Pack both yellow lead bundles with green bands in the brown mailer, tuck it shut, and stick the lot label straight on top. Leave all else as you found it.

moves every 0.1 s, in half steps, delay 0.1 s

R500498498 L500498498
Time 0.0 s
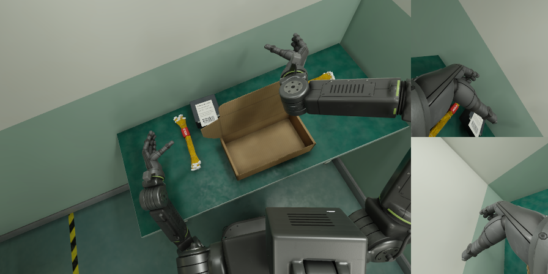C566 R537637380450510586585524546081t513490603i518589604m503590605r489590602l476588586e601607300 L437683331551497586583476450081t513510603i518411604m503411605r489410602l476412586e456738240

B498497502
B493488507
R504498496 B485475513
B478463519
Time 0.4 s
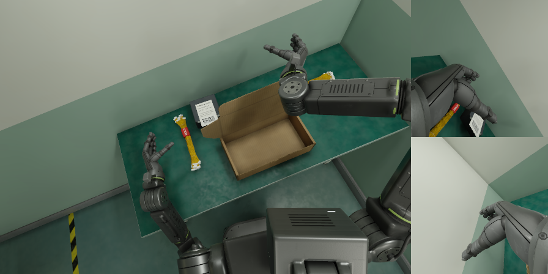C566 R537637379449510585584524548081t513490603i518589604m503590605r489590602l476588586e605607300 L438684328549497587584475452081t513510603i518411604m503411605r489410602l476412586e461738236

B473454524
L510496496 B470448527
B468446528
B469447528
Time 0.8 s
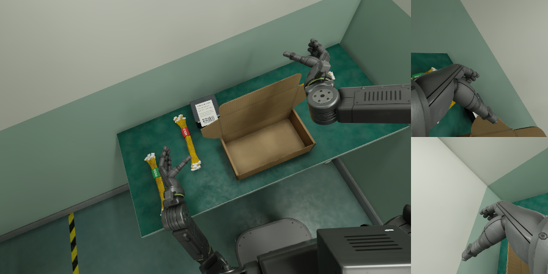C566 R550637371443510582581524553081t513490603i518589604m503590605r489590602l476588586e618607298 L454683315543497590587476457081t513510603i518411604m503411605r489410602l476412586e477738227

B472451526
B476458522
B481468517
B487480511
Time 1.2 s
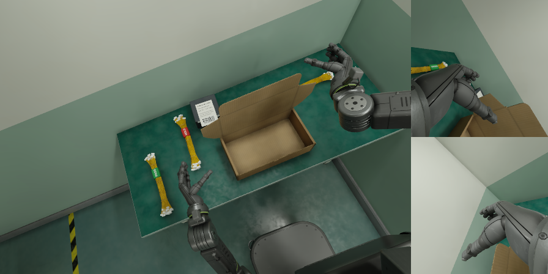C566 R562637366437510577577524559081t513490603i518589604m503590605r489590602l476588586e637607297 L471683302536497593590476464081t513510603i518411604m503411605r489410602l476412586e503738214

B495492505
hold
hold
hold
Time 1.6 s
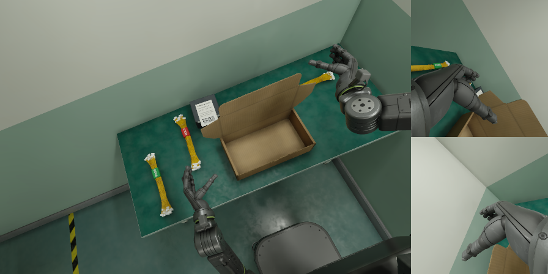C566 R561637365436510577576524560081t513490603i518589604m503590605r489590602l476588586e638607297 L471683301535497594591476465081t513510603i518411604m503411605r489410602l476412586e505738213

hold
hold
hold
hold
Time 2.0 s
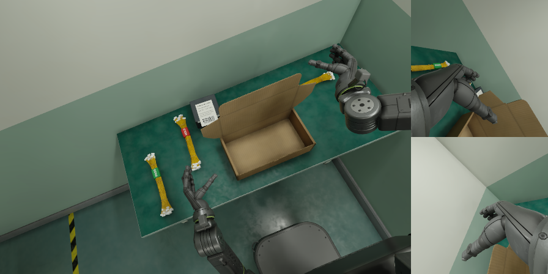C566 R562637365436510577576524560081t513490603i518589604m503590605r489590602l476588586e638607297 L472683300535497593591476465081t513510603i518411604m503411605r489410602l476412586e505738213

hold
R500500498
hold
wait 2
R497508508493496503500t500503501i500497501m500497500r500497500l500498501 L496508499499498504500t500497501i500503501m500503500r500503500l500502501e498500488
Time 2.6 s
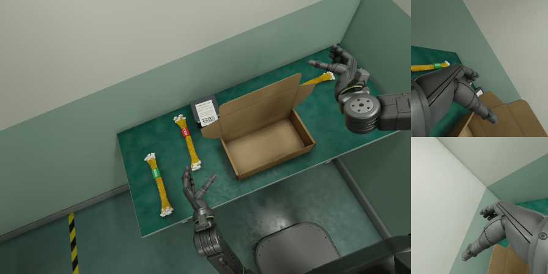C566 R562637365436510577576524560081t513490603i518589604m503590605r489590602l476588586e638607297 L471683300535497593591476465081t513510603i518411604m503411605r489410602l476412586e506738213

R495518521484494510500t500505501i500495501m500495500r500495500l500497502 L490518499499496508500t500496501i500505501m500505500r500505500l500503502e494498471
R494538544467488520500m500495500r500495500e525544538 L480536499498492516500t500495501m500505500r500505500e493498452
R499558564453482532500t500505500i500496500m500495500r500496500e546582559 L469550502497488524500t500495500i500504500m500505500r500505500e503500450
R512578587439478546500t500511502i500495501m500497500r500497500l500497501e563610568 L461564505495482532500t500488502i500505501m500503500r500503500l500503501e511500451
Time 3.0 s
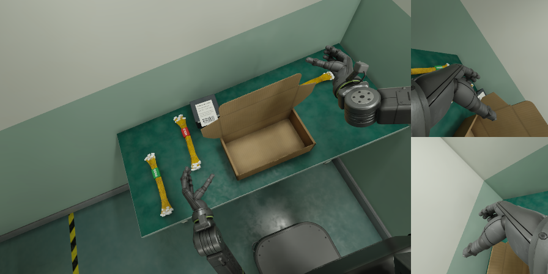C566 R560642371431515571570540559076t513495604i518583605m503584605r490584602l476585587e641613302 L468688300532501595593483469076t513505604i518417605m503416605r490416602l476415587e505738207

R528590601431476559500t500501500i500499500l500499501 L458572508493478537500t500499500i500501500l500501501e511498453
R542590601429480571500t500499500l500499501 L458576510491474537500l500501501e517502468
R549580594434484581500 L458574510487472536500e516502484
R553562582441490591500 L458568512483470534500e516504500
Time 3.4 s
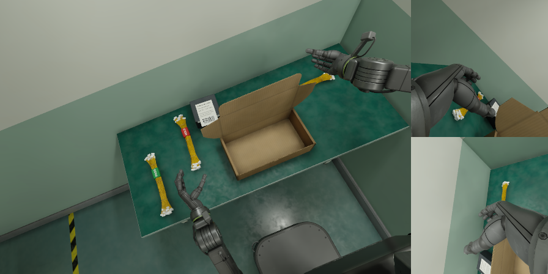C566 R564656385419515557546577545072t513498605i518582606m503583605r490583602l476584588e650627310 L461699302520510598598499480072t513502605i518418606m503418605r490417602l476416588e506738201

R556546577448498596500 L458562514481470532500e513504510
R556528573456506599500 L459556516480468529500e513506524
R557512569459514601500 L459550516476468525500e513506534
R559502567461520602500 L461544517473468520500e508506542
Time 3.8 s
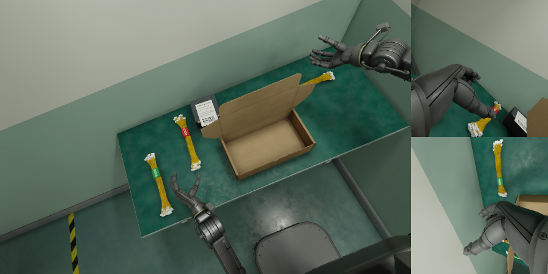C566 R573663399420483557489598515073t513497605i518582605m503582605r490582602l477582589e659648314 L453711305497524597598518499074t513504605i518418605m503418605r490417602l477418589e509739203

R561498567461526602500 L461538517469468518500e498502544
R565500568462532600500 L461532517465470515500e482498544
R567504570460536597500 L460528514464472511500e467494544
R569514568458540595500 L458522512461474507500e461490545
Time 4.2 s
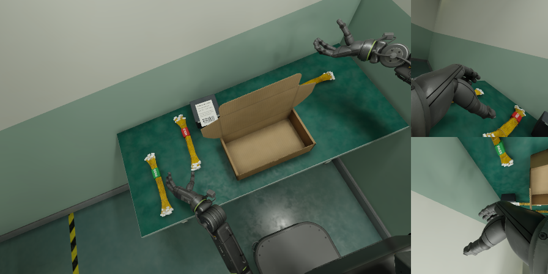C566 R584662412448459575438578500073t513497605i518582605m503582605r490582602l477582589e660663315 L446718308478540589595528511074t513504605i518418605m503418605r490417602l477418589e507739210

R567524566454542592500 L458518512459476504500e460488551
R566540562449544590500 L456514510456480500500e460484555
R561554555445544587500 L456512508454484497500e467484562
R554572548441544585500 L455510504454488495500
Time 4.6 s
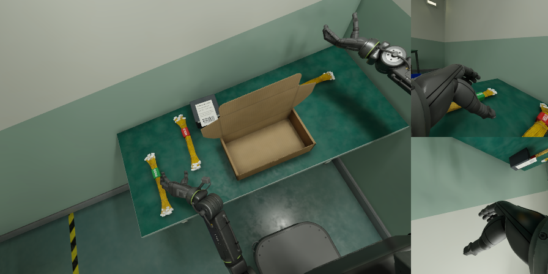C566 R596668423490467594407537503073t513497605i518582605m503582605r490582602l477582589e657673315 L438721310467560573593532515074t513504605i518418605m503418605r490417602l477418589e501736218

R545588541438544582500 L453510501454490494500
R530602529434542578500 L452510499453494491500
R518614519431540575500 L450510497453496487500e460470555
R499624504427536572500 L446514494453498487500e469470558
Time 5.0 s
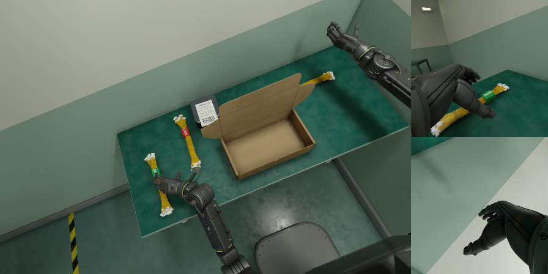C566 R604685430520506598402497521073t513497605i518582605m503582605r490582602l477582589e653677317 L430724310468579553594532511074t513504605i518418605m503418605r490417602l477418589e494732227

R485630490423534570500 L447520492456500486500e481472562
R469630475422530566500 L451526491460502486500e488476557
R457626464421526561500 L457530492465504487500e493480549
R443620449421522557500 L467530491475504490500e499484538
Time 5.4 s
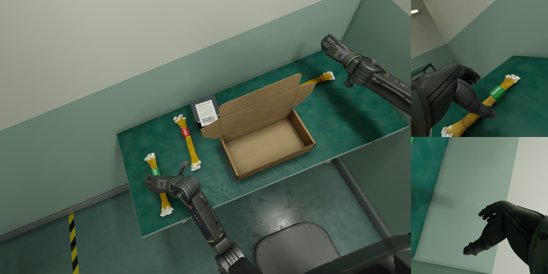C566 R600709427525556579414475545073t513497605i518582605m503582605r490582602l477582589e647676319 L422729308475591532597525503074t513504605i518418605m503418605r490417602l477418589e491728236

R432610440424518554500e456500514 L477526495483502493500e502490527
R426594435430514549500 Le504494517
R430578436437512542500
R443554447453508532500
